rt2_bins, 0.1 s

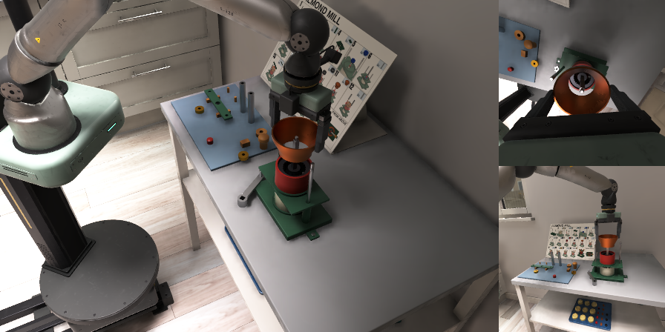R 667 66 229, 0 0 -100, 93 -36 0, 103. Camera 821 -591 806, -26 66 -71, 93 36 -1

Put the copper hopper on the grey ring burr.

0 128 128 120 128 128 128 40
